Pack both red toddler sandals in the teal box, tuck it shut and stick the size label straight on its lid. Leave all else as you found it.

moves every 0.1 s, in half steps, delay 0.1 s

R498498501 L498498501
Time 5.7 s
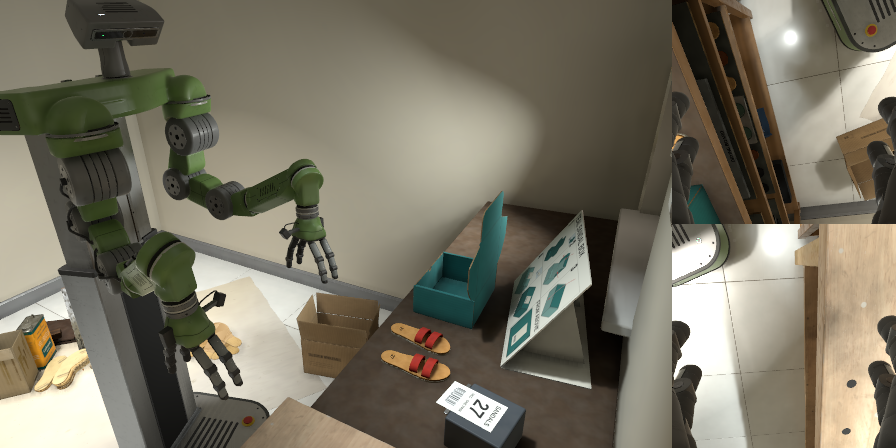C524 R431651418508600502584494445126t518426647i518574647m482574647r482426647e378619469 L476651517500600490431507572126t518574647i518426647m482426647r482574647e414614560

B501502499
B505509496
B511518492
B517528487
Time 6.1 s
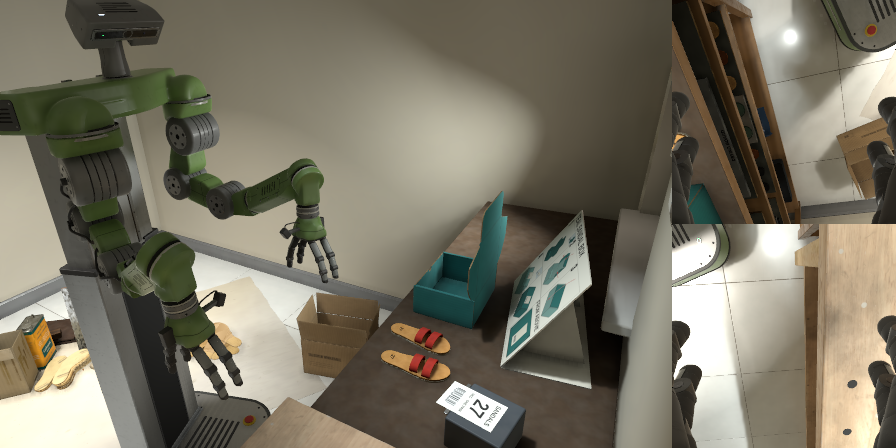C524 R431651419508600502583495445126t518426647i518574647m482574647r482426647e378619470 L477650517500600491431507572126t518574647i518426647m482426647r482574647e415614561

B522536484
B527543481
B531549478
B534555475
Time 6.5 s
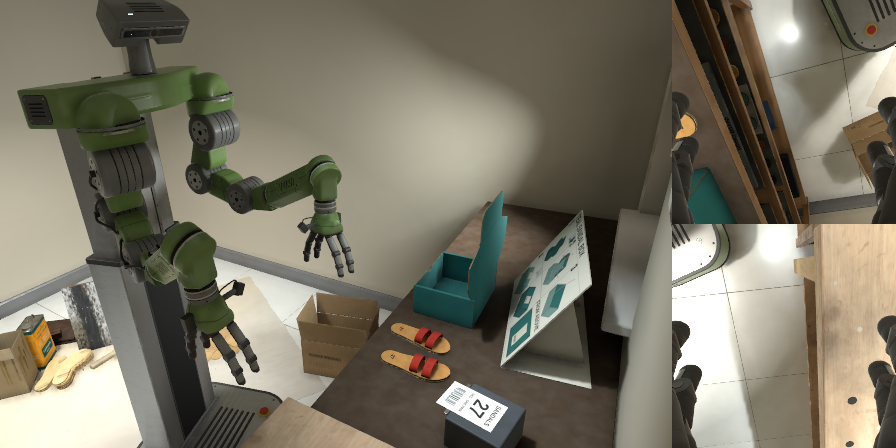C524 R439650429508600501581494441126t518426647i518574647m482574647r482426647e387619481 L490650525499600490435507575126t518574647i518426647m482426647r482574647e428614570

B536558473
B538560472
B539561472
B538561472
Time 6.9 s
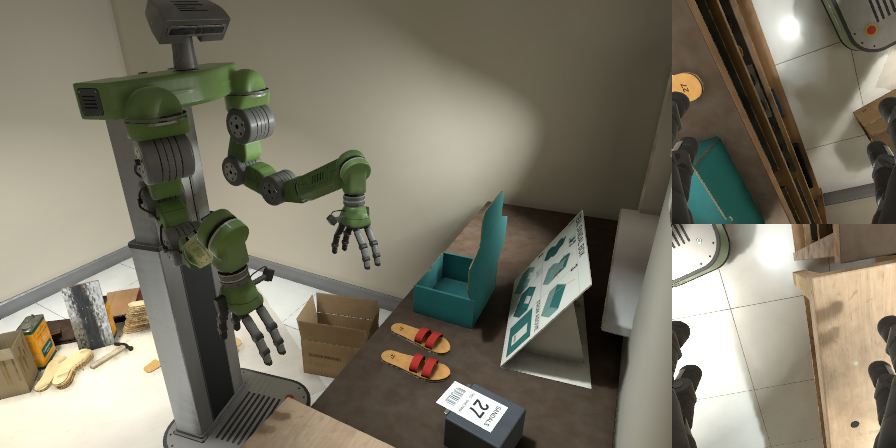C524 R451650443508600501576494435126t518426647i518574647m482574647r482426647e403619498 L509651535498600490441507580126t518574647i518426647m482426647r482574647e450614584

L499500501 B537559473
B534555475
B532550477
B527544480
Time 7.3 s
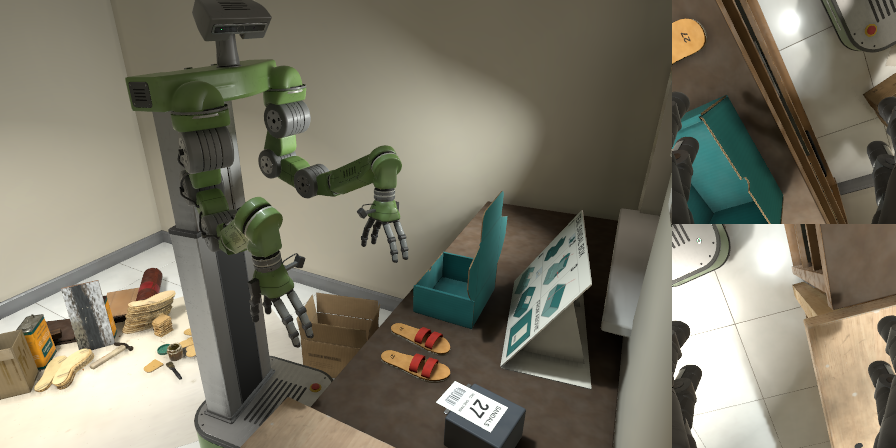C524 R465650457508600500571495429126t518426647i518574647m482574647r482426647e421619515 L530651544497599490447507584126t518574647i518426647m482426647r482574647e475614597

B523537483
B518530486
B513521490
B507511495
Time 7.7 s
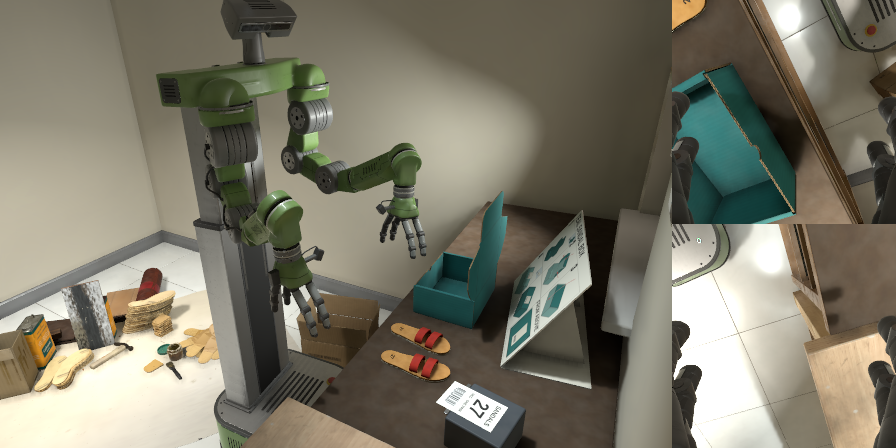C524 R474650464508600499567495426126t518426647i518574647m482574647r482426647e433619525 L543651548497599490451507587126t518574647i518426647m482426647r482574647e491614604

hold
hold
hold
hold
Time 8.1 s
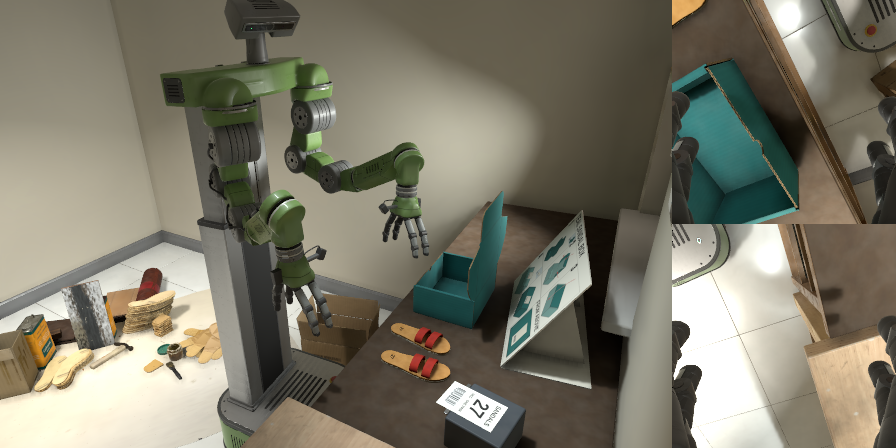C524 R474651464508600500567494426126t518426647i518574647m482574647r482426647e436619527 L543651548497600491451507587126t518574647i518426647m482426647r482574647e494614605

hold
hold
hold
hold
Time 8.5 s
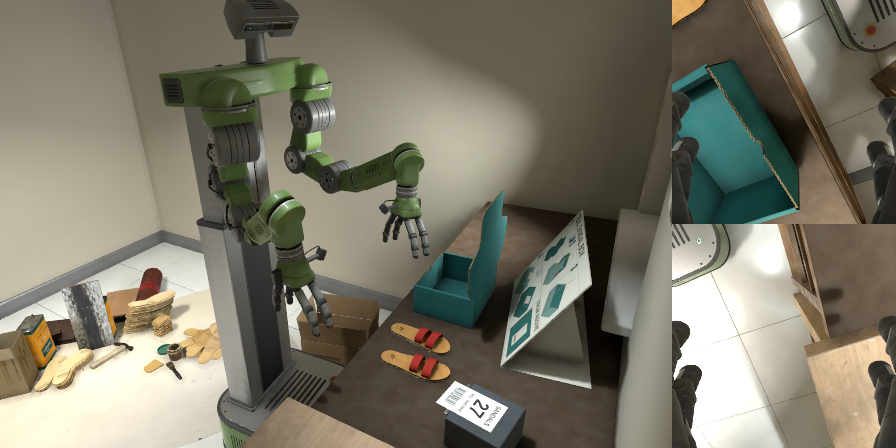C524 R474651464508600500567495426126t518426647i518574647m482574647r482426647e436619526 L544651548497600491451507587126t518574647i518426647m482426647r482574647e494614605

hold
hold
R499488502e501490498 L499488502e501490498
R500472503e501474498 L500472503e501474498
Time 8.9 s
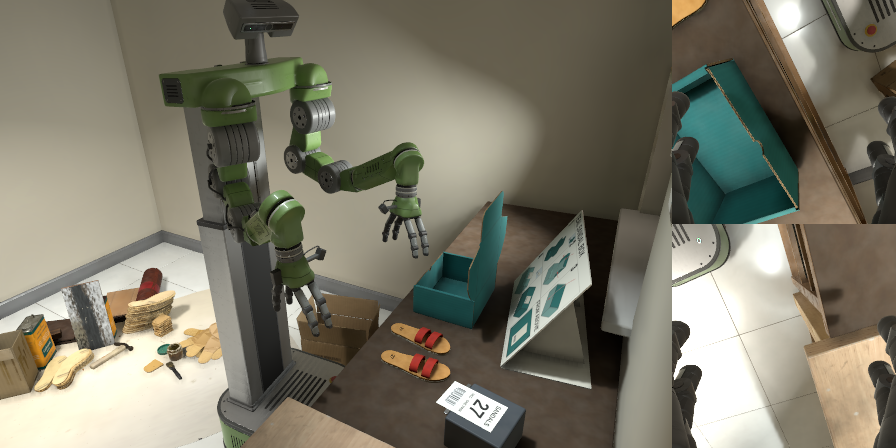C524 R474650464508600500567495426126t518426647i518574647m482574647r482426647e436619527 L543651548497600491451507587126t518574647i518426647m482426647r482574647e494614605

R500456503e500458500 L500456503e501458498
R499450502e500450500 L500450503e500452500
R499452502e500452500 L499452502e500452500
R499462502e500464500 L499462502e500462500
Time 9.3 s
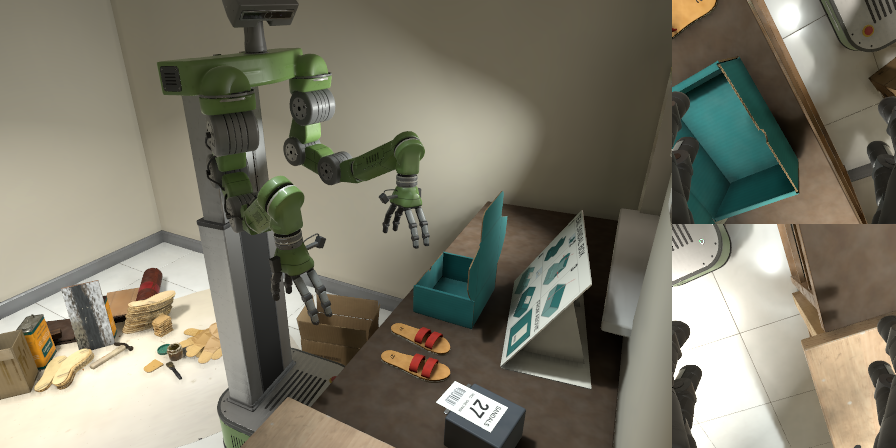C524 R474642464508600500567494426126t518426647i518574647m482574647r482426647e436611527 L544642548497600490451507587126t518574647i518426647m482426647r482574647e495607605

R499478502 L499480502e500478500
hold
hold
hold
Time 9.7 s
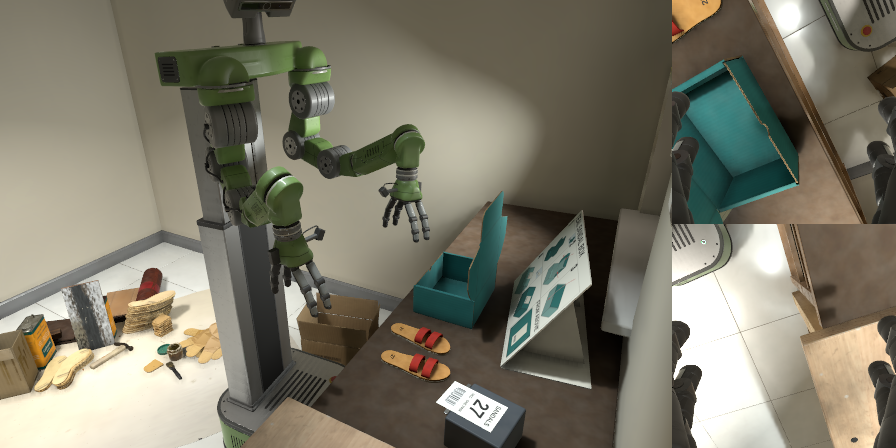C524 R474638464508600500567495426126t518426647i518574647m482574647r482426647e436606527 L544638548497600491451507587126t518574647i518426647m482426647r482574647e495602605

hold
R480506480490480512500t500502500i500499500m500499500r500501500 L528494514502508489500t500498500i500502500m500502500r500498500
R461514453479458527500t500507500i500493500m500493500r500507500 L563490525505516476500t500493500i500507500m500507500r500493500
R447514427472440539500t500512500i500488500m500488500r500512500e507502492 L604480539510526461500t500488500i500512500m500512500r500488500e521510494
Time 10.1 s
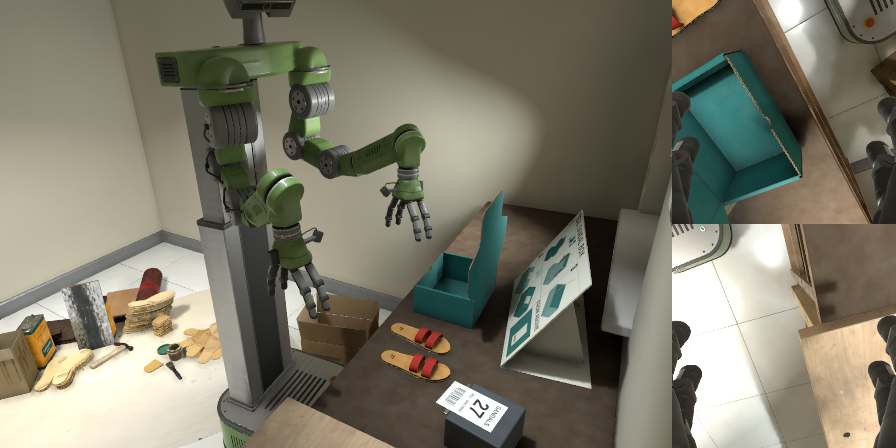C524 R472639461503600496573495432126t518427647i518573647m482573647r482427647e436606526 L548638549502600492455508589126t518573647i518427647m482427647r482573647e495602605

R441508412468428549500t500511500i500489500m500489500r500511500 L630472552516532453500t500489500i500511500m500511500r500489500
R443496403470424556500t500509499i500490499m500490499r500510499 L642458562523534449500t500491500i500511500m500511500r500489500
R450484402472422560500t500506500i500496500m500496500r500504500 L644446572527534447500t500494500i500511500m500511500r500489500
R457474402476424564500t500505500i500496500m500496500r500504500 L639436578533534447500t500495500i500511500m500511500r500489500
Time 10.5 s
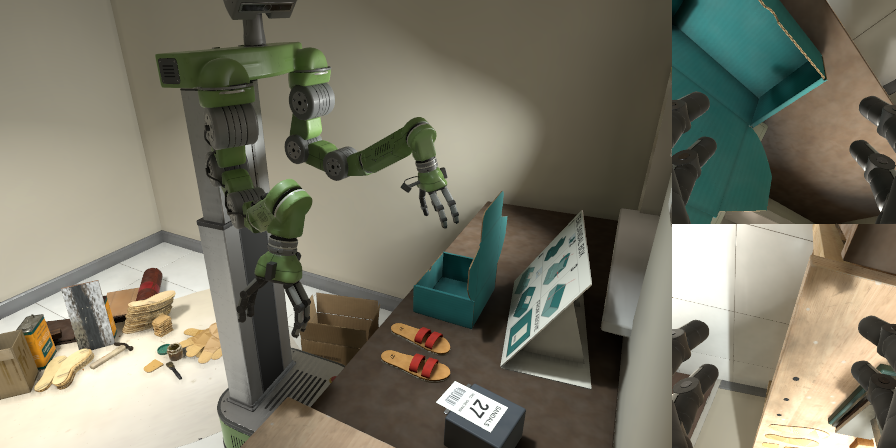C524 R460640442477593472595516475102t518441647i518559647m482559647r482441647e438607524 L575631560532595500478507597102t518559647i518441647m482441647r482559647e499603604

R466466405478426568500t500498501i500494501m500494501r500506501 L632428583540534447500t500495500i500511500m500511500r500489500
R479456408481428571500t500510502i500475500m500475500r500525500 L622416585546532450500t500494500i500511500m500511500r500489500
R491448410483430575500t500500499i500499500m500499500r500501500 L618408586550528451500t500493500i500510500m500510500r500490500e520492507
R504440413484432576500t500507500i500493500m500493500r500507500 L609398589556526453500t500492500i500505500m500505500r500495500
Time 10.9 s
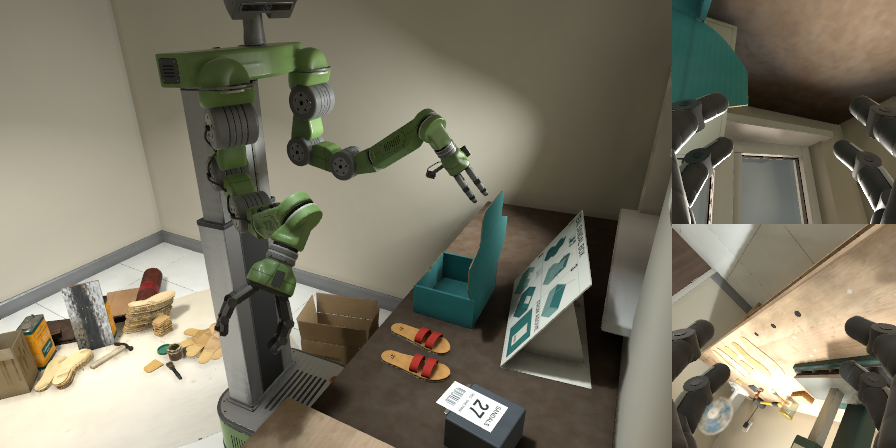C524 R454632422459572444579558517083t518446648i518545648m482545648r482455648e440609521 L602616576563577513500483598082t518552647i518454647m482454647r482545647e504603605

R515436418486436578500t500497499i500512499m500512499r500488499 L599392588562524456500t500491500i500504500m500504500r500496500
R526436424488440582500 L587384589569520459500t500495500i500501500m500501500r500499500
R537430429488444585500 L580376588572518462500t500495499i500514498m500514498r500486498
R551430435488446587500 L570366584581514464500t500501500i500501500m500501500r500499500
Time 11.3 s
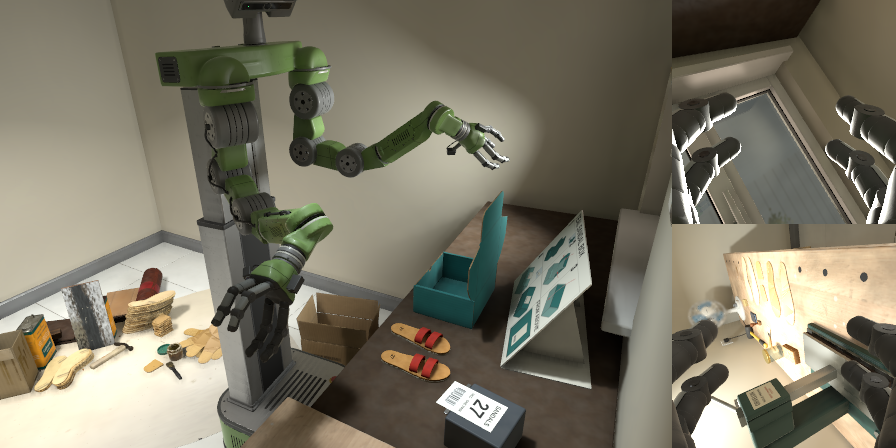C524 R457619405457542420524591535092t518446647i518553647m482553647r482447647e442609518 L623593594584546529505441581069t518544647i518459647m482459647r482541647e509601606

R561430445485448588500 L560362581587510467500t500499500i500501500m500501500r500499500
R573432452485452590500 L548356573593506469500t500498500i500494500m500494500r500506500
R582434460484456592500 L537354564597502470500i500497500m500497500r500503500
R591438468482460591500e508502491 L526358549600496473500e521486515
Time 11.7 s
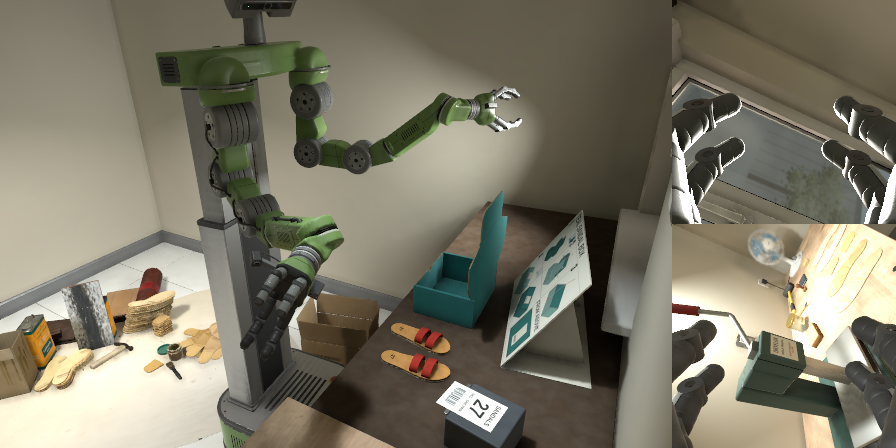C524 R471605393470512405456586524094t518445647i518555647m482555647r482445647e445609515 L635563610592506539493406532064t518542647i518461646m482461646r482539646e514599609

R599444474480460591500e515500486 L518366537602492477500t500499500
R609450484477464594500 L511372520602488480500
R614458493474466594500 L508384507602484483500
R619468503471468594500 L504398490601480484500
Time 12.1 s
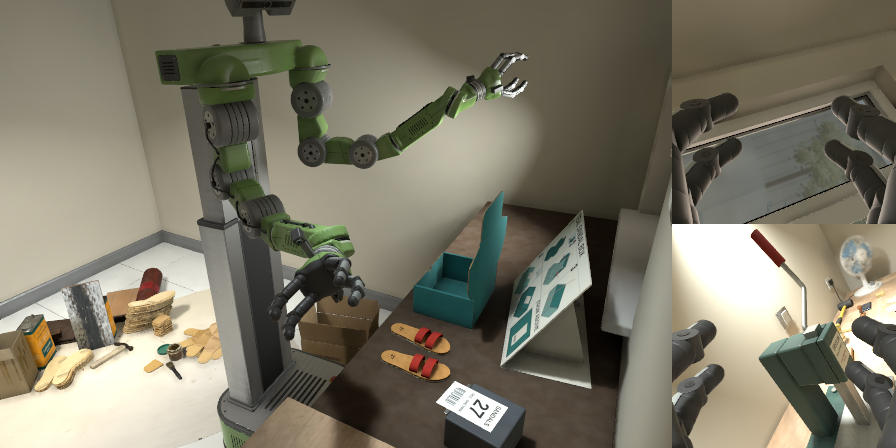C524 R493593388496487401409542498095t518445647i518555647m482555647r482445647e448608512 L639536616588466534479410462064t518540647i518460647m482460647r482540647e519596612

R621474510468468592500 L501408477601478484500
R625484521466470592500 L503424463601476484500
R624492528463470589500 L504436453601476484500
R625504536457470590500 L506454441601474484500
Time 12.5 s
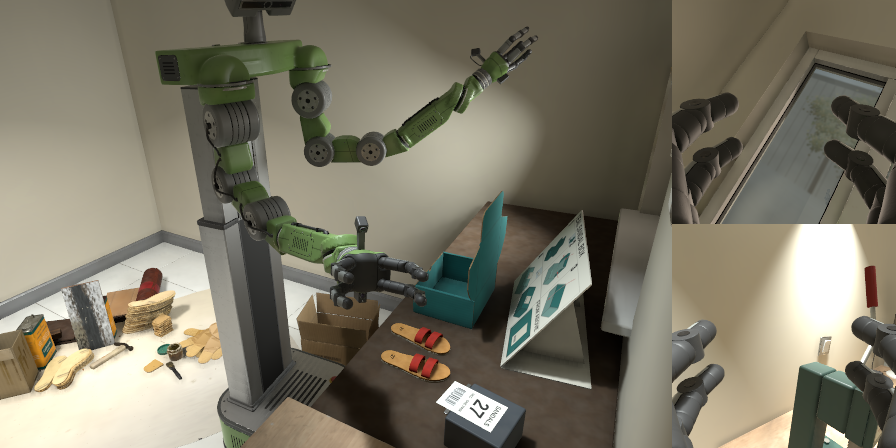C524 R519589390530473408406477476095t518445647i518555647m482555647r482445647e452609509 L640518610579440513483458411064t518540647i518460647m482460647r482540647e524594614

R619512542456472584500 L505466439598476484500
R595518540462476568500 L506484444577480487500
R569516533471480549500 L504494456559486490500
R550516528474484539500e510546488 L503500463548490491500e534522500
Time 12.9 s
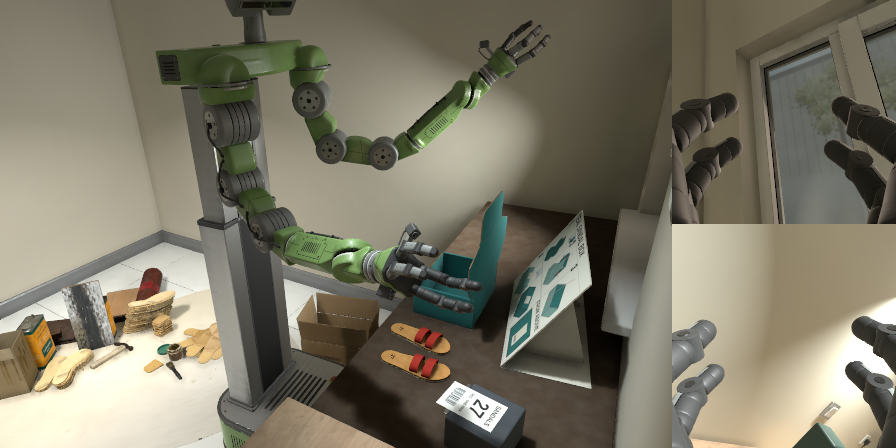C524 R542592398559474423436427476095t518445647i518555647m482555647r482445647e456615506 L642512597573433486498518402064t518540647i518460647m482460647r482540647e534599615

R547512528477486536500 L500498466545490491500
R559518538469482545500 L503506457553488488500
R572528551457476556500 L507518443568486485500
R578548560451470563500 L512534428581486480500
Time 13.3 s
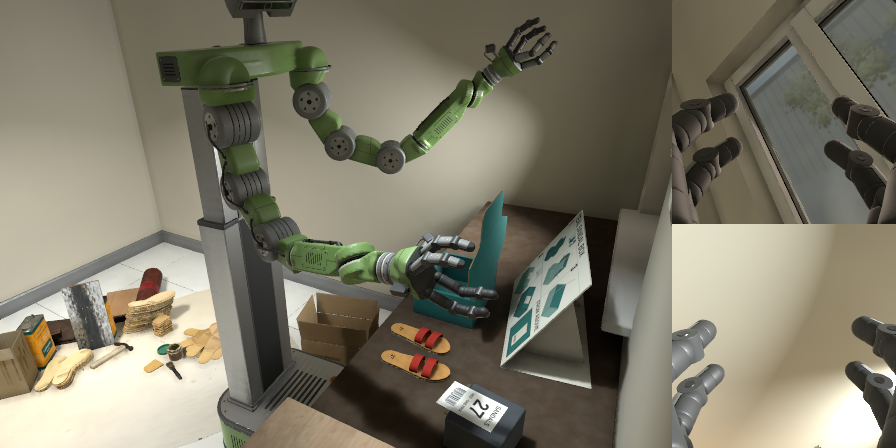C524 R553596405573479435462409487095t518445647i518555647m482555647r482445647e458621504 L643514588570436468509552415064t518540647i518460647m482460647r482540647e539602615

R582560568442466567500 L515550418592486476500
R578568572438462568500 L515566415597488473500
R565578577435458566500 L511582417599494472500
R553582580434454564500 L507596421600500470500
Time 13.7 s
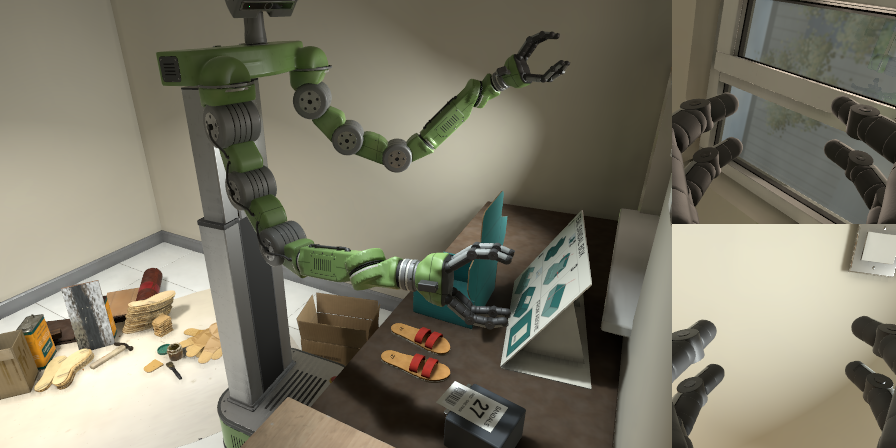C524 R570609419592496461506403523095t518445647i518555647m482555647r482445647e461623501 L647525571565454439528589464064t518540647i518460647m482460647r482540647e544601616

R540590579435450560500 L505610427600506467500
R528592577435448557500 L501620435600512467500
R514596576434444554500 L495630445597518467500
R503596574437440551500 L485634456594526468500
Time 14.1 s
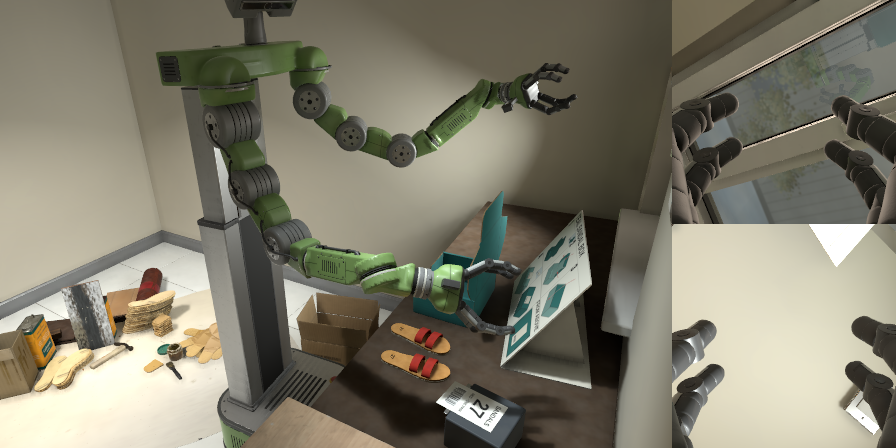C524 R578629436596524489525432569095t518445647i518555647m482555647r482445647e464621499 L647549556555492417549583524064t518540647i518460647m482460647r482540647e548597615

R487596570440434548500 L478638468593534466500
R474592567440430546500 L469638481591542468500
R460588561442426542500 L461638496589548471500
R449584553448424539500 L455630509583556474500
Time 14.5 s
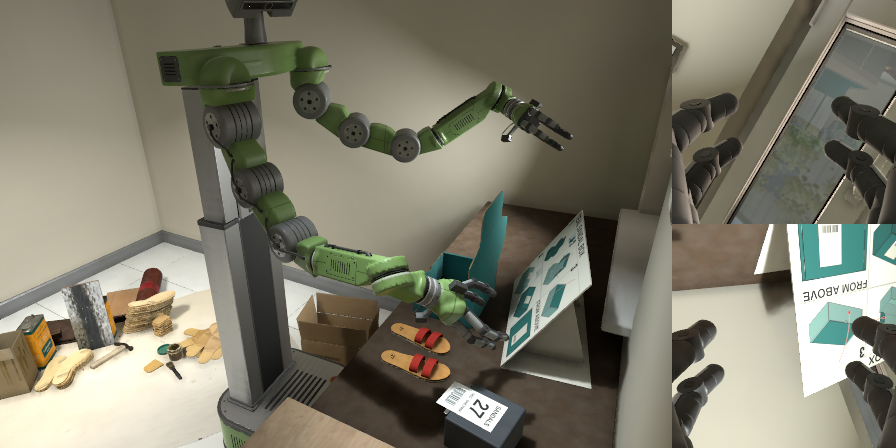C524 R575649451582555514500475597095t518445647i518555647m482555647r482445647e468618497 L643579550537536414575542550064t518540647i518460647m482460647r482540647e551592613

R437576546452422538500 L451624523579562476500
R426570539455418537500 L445616537576568479500
R419562530459414536500 L441604550571574482500
R417552523466416534500 L443586557564576487500
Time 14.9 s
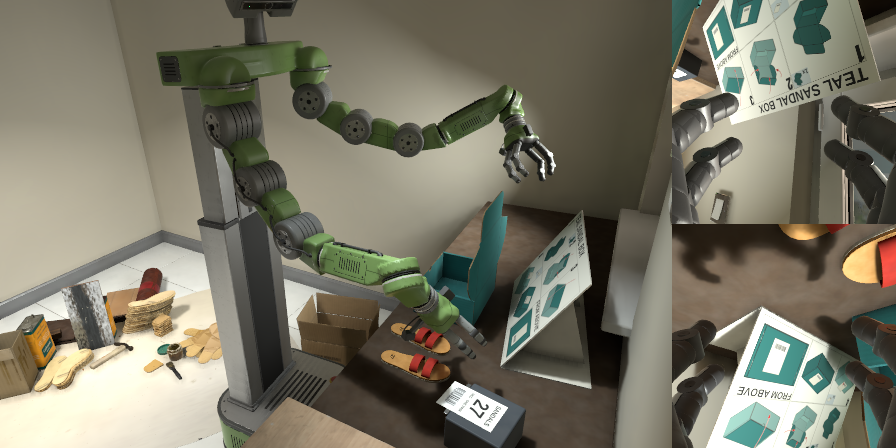C524 R561666460552580529449502586095t518445647i518555647m482555647r482445647e472615496 L632606555512574434597505523064t518540647i518460647m482460647r482540647e553587610

R420538516474424530500 L450564557553568493500
R434524509482438524500 L461542548541552498500
R461510503491466513500e514496493 L476520527521528500500e505478488
R485502503498488506500e508500497 L488506511508510499500e504492493
